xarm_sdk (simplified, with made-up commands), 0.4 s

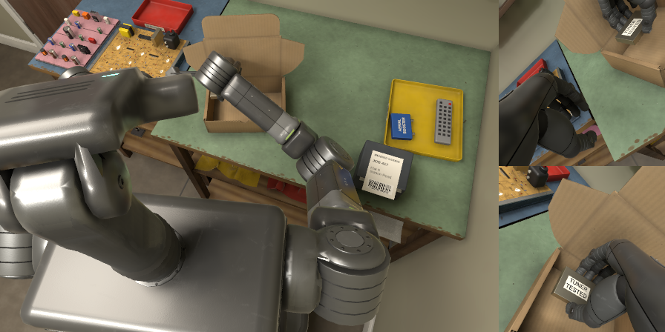R 522 62 892, 3 6 -100, 100 9 4, 39, tips 14 18 124, 21 71 126, 4 71 125, -13 71 122, -28 67 109. L 451 245 908, 7 -2 -100, -94 34 -7, 30, tips 15 -24 124, 21 -69 125, 4 -69 125, -12 -70 122, -28 -72 110. Base. Camera -45 -140 1621, 42 12 -90, 12 -99 -7
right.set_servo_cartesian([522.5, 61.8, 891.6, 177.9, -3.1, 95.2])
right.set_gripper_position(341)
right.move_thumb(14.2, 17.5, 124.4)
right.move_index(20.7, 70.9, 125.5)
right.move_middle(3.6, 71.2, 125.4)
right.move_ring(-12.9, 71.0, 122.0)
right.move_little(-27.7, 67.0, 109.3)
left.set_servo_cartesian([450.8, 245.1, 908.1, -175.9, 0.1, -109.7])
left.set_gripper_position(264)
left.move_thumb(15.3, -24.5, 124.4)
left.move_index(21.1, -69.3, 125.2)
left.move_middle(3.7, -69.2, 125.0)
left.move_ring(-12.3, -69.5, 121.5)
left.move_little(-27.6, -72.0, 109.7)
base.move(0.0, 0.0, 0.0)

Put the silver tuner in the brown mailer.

right.set_servo_cartesian([522.5, 61.4, 814.1, 178.0, -3.0, 95.1])
right.set_gripper_position(213)
right.move_thumb(14.9, 42.4, 118.4)
right.move_index(20.5, 57.9, 122.4)
right.move_middle(4.7, 63.8, 123.3)
right.move_ring(-12.5, 66.9, 121.1)
right.move_little(-27.6, 66.8, 109.3)
left.set_servo_cartesian([450.7, 245.7, 907.8, -175.9, 0.1, -109.7])
left.move_thumb(15.4, -24.4, 124.4)
left.move_index(21.1, -69.2, 125.1)
left.move_middle(3.7, -69.5, 125.3)
left.move_ring(-12.3, -69.6, 121.5)
left.move_little(-27.5, -72.0, 109.7)
base.move(0.0, 0.1, 0.0)
